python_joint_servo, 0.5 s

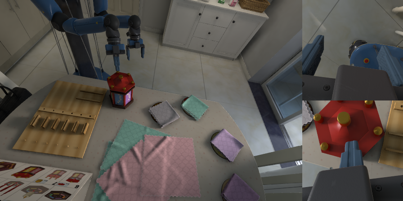R joints -49 29 84 -32 -88 50, 558 159 212, 63 -8 -77, -12 -99 0, 0. L joints 29 -14 126 7 -99 -27, 365 340 106, 26 0 -97, 0 -100 0, 94. Torso joints 680. Base. Camera 1136 13 768, -48 34 -81, 40 91 15
right.servo_j([-0.860, 0.509, 1.458, -0.558, -1.540, 0.875])
right.gripper.move(0.000)
left.servo_j([0.499, -0.236, 2.206, 0.125, -1.735, -0.468])
left.gripper.move(0.094)
torso.move(0.680)
base.move(0.000, 0.000, 0.000)

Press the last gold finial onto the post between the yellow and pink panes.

right.servo_j([-0.860, 0.503, 1.433, -0.559, -1.515, 0.891])
left.servo_j([0.499, -0.234, 2.202, 0.125, -1.735, -0.468])
